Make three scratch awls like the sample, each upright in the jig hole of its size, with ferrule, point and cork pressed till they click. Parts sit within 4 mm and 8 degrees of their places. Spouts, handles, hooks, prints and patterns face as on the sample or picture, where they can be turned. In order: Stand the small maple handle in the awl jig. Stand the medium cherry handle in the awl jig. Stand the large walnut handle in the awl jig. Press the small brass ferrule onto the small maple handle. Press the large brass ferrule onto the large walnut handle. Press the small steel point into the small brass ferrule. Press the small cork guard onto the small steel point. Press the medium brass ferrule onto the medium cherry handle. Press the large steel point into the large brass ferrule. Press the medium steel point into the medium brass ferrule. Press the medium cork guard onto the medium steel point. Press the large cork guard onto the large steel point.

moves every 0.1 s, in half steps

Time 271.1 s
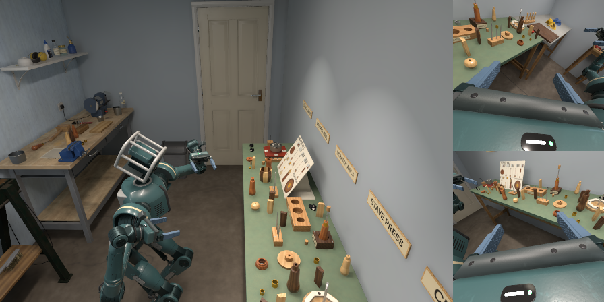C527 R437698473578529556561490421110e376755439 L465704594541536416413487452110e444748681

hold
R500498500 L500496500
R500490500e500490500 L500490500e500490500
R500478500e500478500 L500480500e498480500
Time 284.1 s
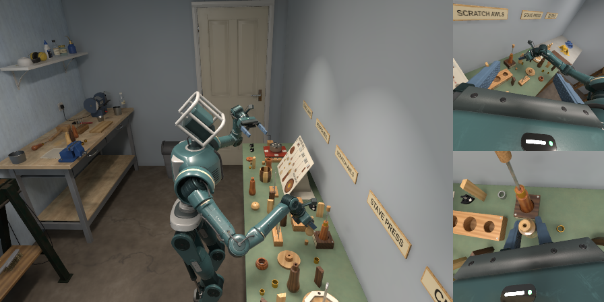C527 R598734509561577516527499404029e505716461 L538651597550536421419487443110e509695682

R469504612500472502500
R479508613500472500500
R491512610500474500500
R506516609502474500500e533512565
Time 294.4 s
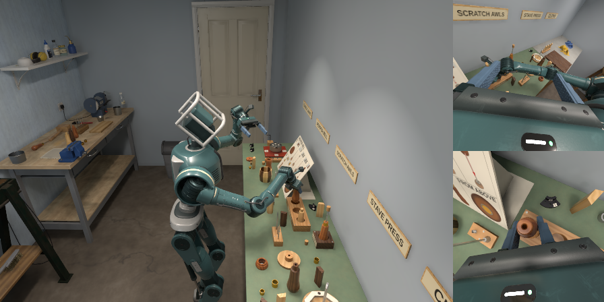C527 R600740592547581535561499420034e528709515 L538651597550536421419487443110e509695682

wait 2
R500500500
hold
R500502500
R500504500498500498500e496508504
R500506498496500496500
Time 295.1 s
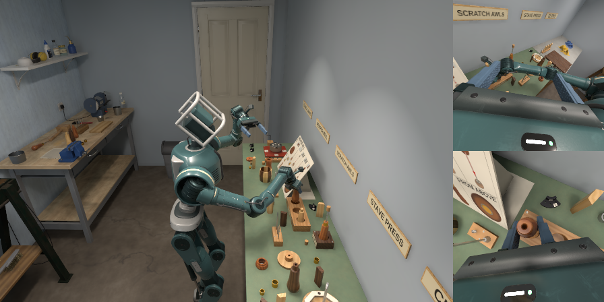C527 R600741592548581534561498421034e527710516 L538651597550536421419487443110e509695682

R500506500
R500512500
R500522500
R500530500
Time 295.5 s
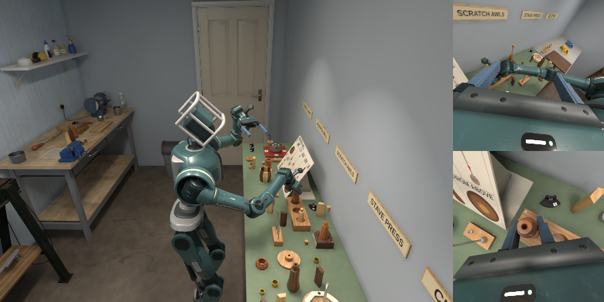C527 R600743592549581533561496420034e527711516 L538651597550536421419487443110e509695682

R500532500
R500528500
R500520500
R498512500500500500527
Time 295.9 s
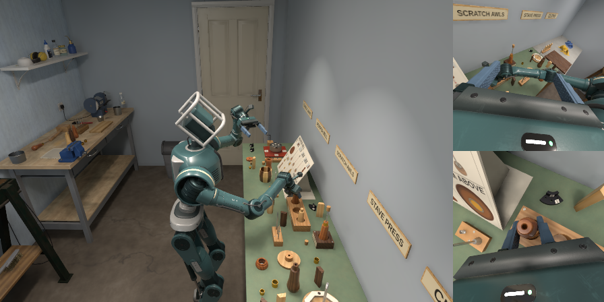C527 R600750592549581533561496421034e526714516 L538651597550536421419487443110e509695682

hold
hold
hold
hold
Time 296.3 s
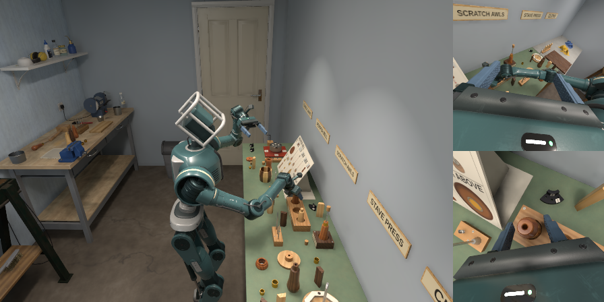C527 R600750592549581533561496421061e525714516 L538651597550536421419487443110e509695682

hold
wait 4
R502500498
hold
hold
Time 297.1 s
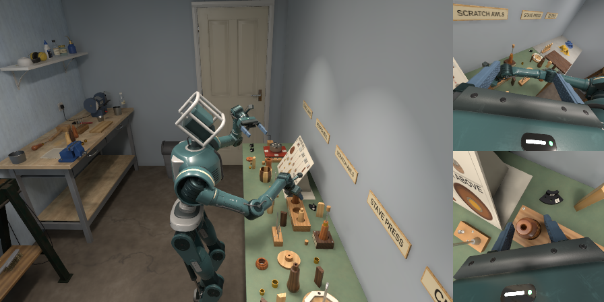C527 R600750592549581533561496421061e525714516 L538651597550536421419487443110e509695682

hold
R490482493
R479464484500500500506
R474454478500502500500
